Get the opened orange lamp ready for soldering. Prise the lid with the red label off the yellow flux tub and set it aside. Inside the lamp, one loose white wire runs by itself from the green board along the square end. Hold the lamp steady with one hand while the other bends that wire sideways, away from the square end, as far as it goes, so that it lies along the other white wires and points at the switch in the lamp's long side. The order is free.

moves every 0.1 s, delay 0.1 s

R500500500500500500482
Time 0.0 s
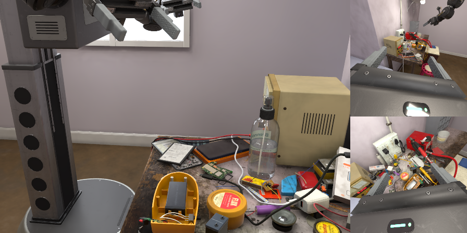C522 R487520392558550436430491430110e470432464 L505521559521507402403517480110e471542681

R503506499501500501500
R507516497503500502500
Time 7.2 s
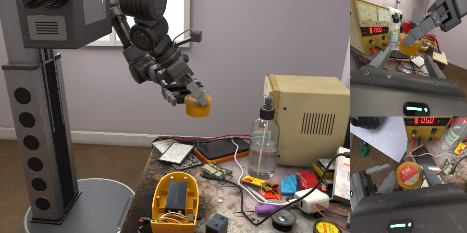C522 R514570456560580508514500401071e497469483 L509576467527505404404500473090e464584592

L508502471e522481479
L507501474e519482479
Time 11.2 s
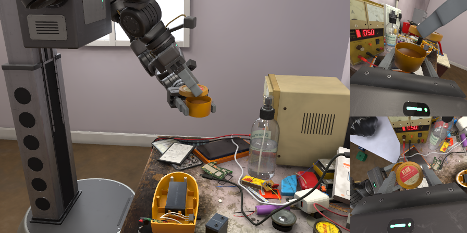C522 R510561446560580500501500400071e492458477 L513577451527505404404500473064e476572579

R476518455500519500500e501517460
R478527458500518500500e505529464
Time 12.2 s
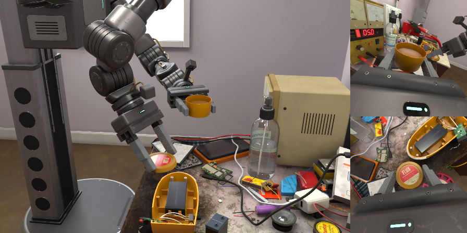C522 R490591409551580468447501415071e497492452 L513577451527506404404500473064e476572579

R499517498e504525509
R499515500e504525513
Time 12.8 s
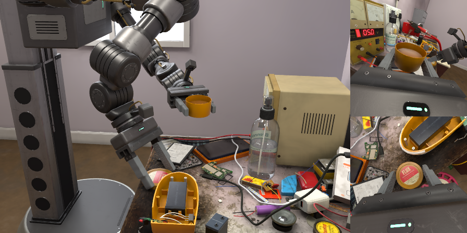C522 R489600408550580467445500417071e498506457 L513577451527505404404500473064e476572579

hold
hold
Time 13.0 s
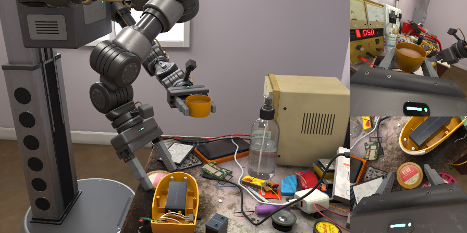C522 R489600408550580467445500417085e498506457 L513577451527505404404500473064e476572579

R500500500
hold
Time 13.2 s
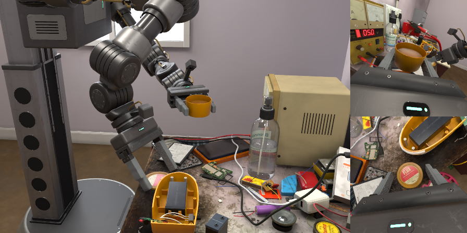C522 R489601408550580467445500417086e498506457 L513577451527505404404500473064e476572579

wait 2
R500488501
R500476502500500500505
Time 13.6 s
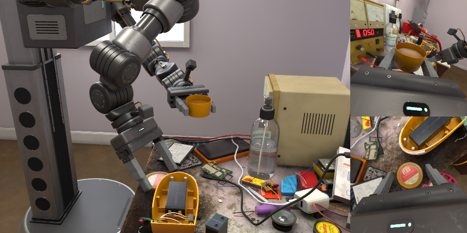C522 R489600408550580467445500417086e498506457 L513577451527506404404500473064e476572579

R503465507500496500500
R507461514500490500500
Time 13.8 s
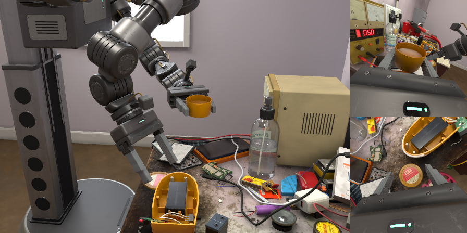C522 R489594408550580467445500417086e498502456 L513577451527505404404500473064e476572579

R511462522500485500500e489449482
R513466527500482500500e485444482
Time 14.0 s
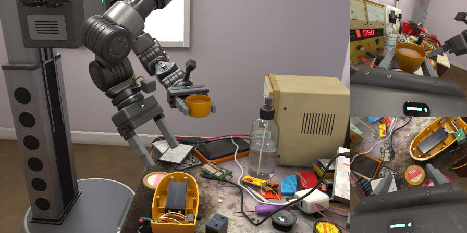C522 R491588411552580470450500414091e497493453 L513577451527505404404500473064e476572579

R514469530500480500500e484449487
R515469531501480500500
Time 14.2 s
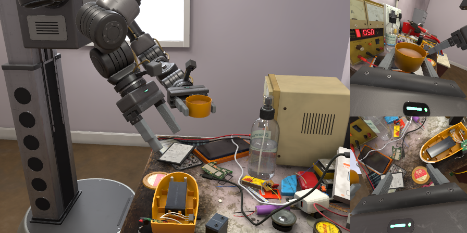C522 R494579417556580478464499407091e494481450 L513577451527505404404500473064e476572579

R515470532501480500500e488459506
R516471535500480500500e489461513
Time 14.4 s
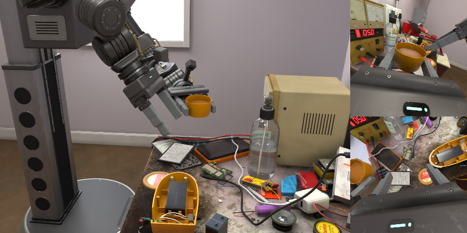C522 R497573424559580486477500403091e492472449 L513577451527505404404500473064e476572579

R520475541500480500500
R522481546501483500500
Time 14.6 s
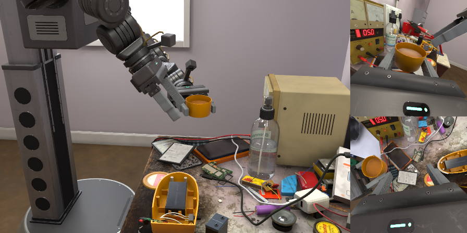C522 R500567431560580494492499400091e489464452 L513577451527505404404500473064e476572579

R525488549501486500500
R525495547500490500500
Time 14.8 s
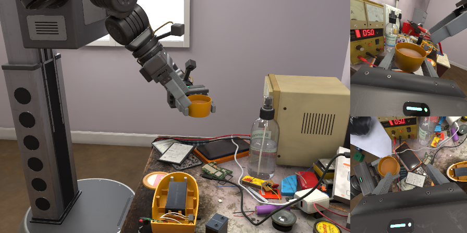C522 R505563441560580502504500400091e490459460 L513577451527505404404500473064e476572579

R520503537500493500500
R515509525500495500500
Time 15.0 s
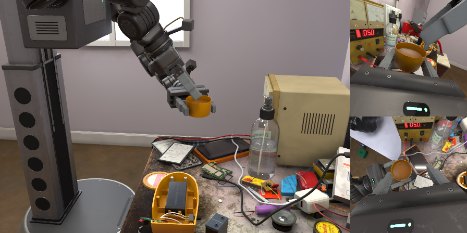C522 R510563451560580506510499401091e492459472 L513577451527505404404500473064e476572579

R510515513
R506518505
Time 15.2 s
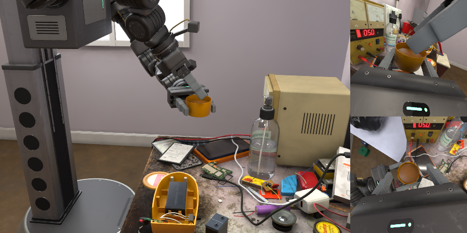C522 R513565455560580508513499401091e493461479 L513577451527505404404500473064e476572579

R504518502
R503514501e504512495
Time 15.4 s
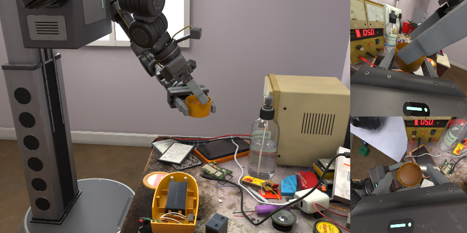C522 R514568456560580508513500401091e495465481 L513577451527506404404500473064e476572579

R501509500e502506495
R500504500e501503497
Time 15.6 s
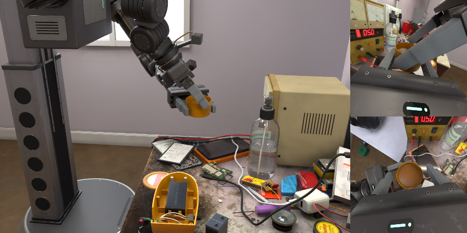C522 R515572456560580508513500401091e496467480 L513577451527505404404500473064e476572579

Re501503501
hold
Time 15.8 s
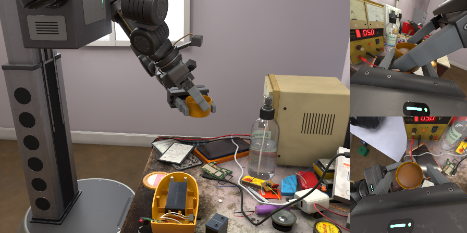C522 R515573456560580508513500401091e496468480 L513577451527505404404500473064e476572579

hold
R500500500500500500460
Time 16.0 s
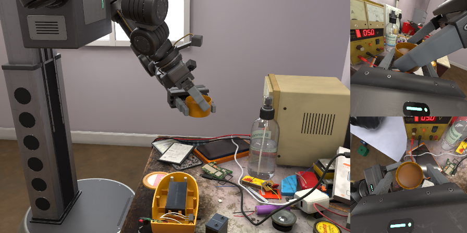C522 R515573456560580508513500401091e496469480 L513577451527505404404500473064e476572579

R500500500500500500460
R500500500500500500460
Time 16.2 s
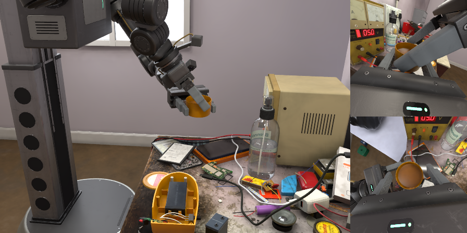C522 R515573456560580508513500401091e496469480 L513577451527505404404500473064e476572579

R500500500500500500460
R500500500500500500460
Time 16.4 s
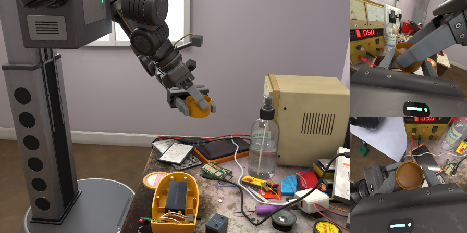C522 R515573456560580508513500401066e496469480 L513577451527505404404500473064e476572579

R500500501500500500490
R500500500500500500490
R500500501500500500490
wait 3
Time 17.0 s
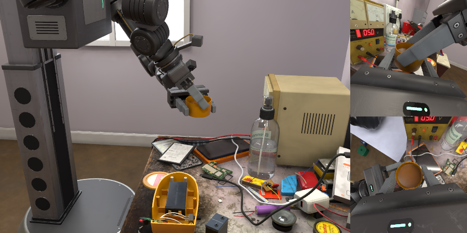C522 R515573456560580508513499401066e496469480 L513577451527505404404500473064e476572579

hold
R500500500 L500499500500500500526
hold
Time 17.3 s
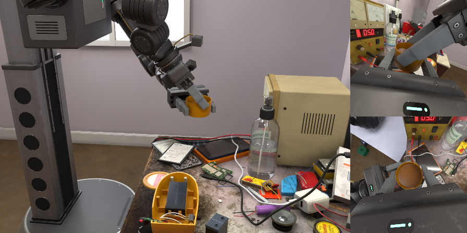C522 R515573456560580508513499401066e496469480 L513577451527505404404500473064e476572579

hold
hold
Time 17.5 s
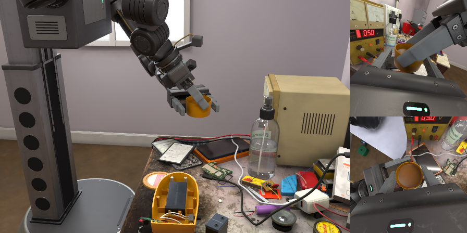C522 R515573456560580508513500401066e496469480 L513577451527505404404500473089e476572579

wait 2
L498500505
L495499514
